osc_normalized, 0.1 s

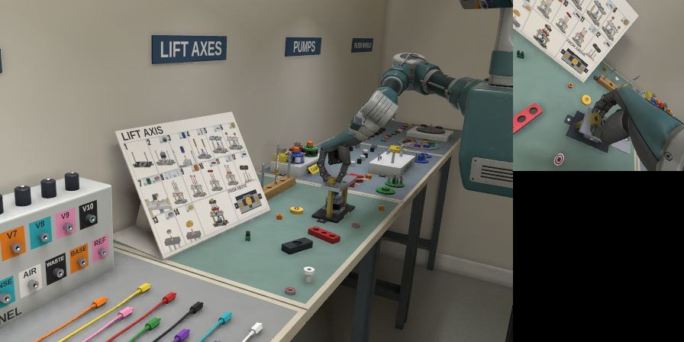R 433 -37 122, -1 0 -100, 100 -7 -1, 18, tips 13 30 124, 24 64 126, 6 62 124, -10 40 60, -21 40 54. Base. Camera -11 1234 504, 45 -85 -27, -87 -48 5

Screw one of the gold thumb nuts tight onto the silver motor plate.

[0.002, -0.004, 0.000, -0.001, -0.001, -0.010, 0.93, 0.000, 0.000, 0.000, 0.000, 0.000, 0.000, 0.000, 0.000, 0.000, 0.001, 0.000, -0.009, -0.002, 0.004, -0.006, 0.000, 0.000, 0.000]
